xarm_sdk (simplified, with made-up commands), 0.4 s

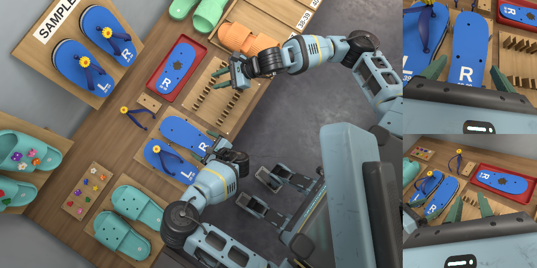R 556 -135 193, 57 54 -62, 69 -72 0, 34. L 467 61 46, 74 4 -67, 5 -100 0, 98. Base. Camera 391 165 1101, 10 -13 -99, -79 -61 0
right.set_servo_cartesian([555.5, -134.9, 192.8, 179.9, -51.6, 43.7])
right.set_gripper_position(262)
left.set_servo_cartesian([466.9, 61.4, 46.1, -179.7, -48.2, 2.9])
left.set_gripper_position(757)
base.move(0.0, 0.0, 0.0)

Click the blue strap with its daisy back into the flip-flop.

right.set_servo_cartesian([555.4, -134.9, 193.0, 179.8, -51.6, 43.7])
left.set_servo_cartesian([530.5, 78.7, 87.6, -179.9, -48.8, 3.5])
